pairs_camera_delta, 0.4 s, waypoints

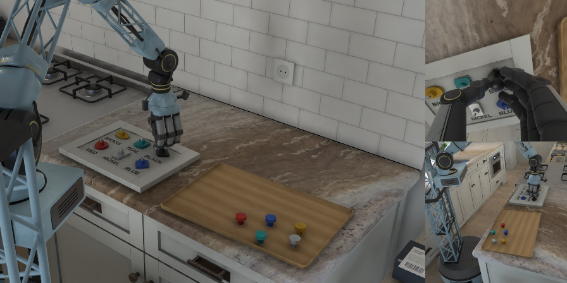R -164 -5 1971, -2 88 47, 54 40 -74, 27, tips 0 -23 175, 30 16 176, 0 27 179, -30 17 176. Camera 1913, 2 -88 -47

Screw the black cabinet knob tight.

position x=+2 y=+1 z=+0 rotation rx=-1.2 ry=+41.5 rz=+21.5 grip=-15 thumb thumb_x=+0 thumb_y=+9 thumb_z=-3 index index_x=+0 index_y=+0 index_z=+0 middle middle_x=+0 middle_y=-10 middle_z=-3 ring ring_x=+0 ring_y=+0 ring_z=+0
